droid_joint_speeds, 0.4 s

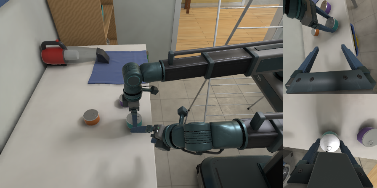R joints -9 133 133 0 -89 4, 712 -64 41, 1 0 -100, 8 -100 0, 65. L joints 2 40 55 37 -59 63, 674 69 116, 54 -49 -69, -76 6 -64, 80. Torso joints 611. Camera 685 460 696, -1 -72 -70, -100 3 -2

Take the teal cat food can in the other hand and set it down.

[0.00, 0.001, 0.001, 0.00, 0.00, 0.00, 0.31, 0.00, 0.000, 0.000, 0.00, 0.00, 0.00, 0.00, -0.021]
